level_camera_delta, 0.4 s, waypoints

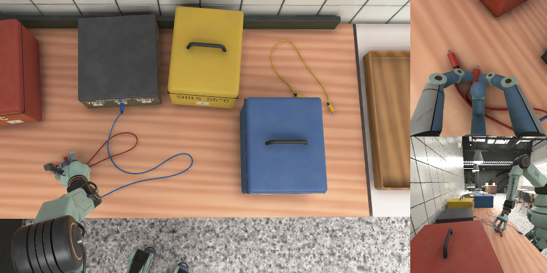R -436 1185 134, -45 72 53, 84 13 53, 14, tips 0 -19 139, 4 4 140, 18 -11 95. Base. Camera 1192, 1 98 18, 100 -2 0

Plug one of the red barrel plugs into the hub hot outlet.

R500506500499500500486t500509501i491497495m500500501 B500500500
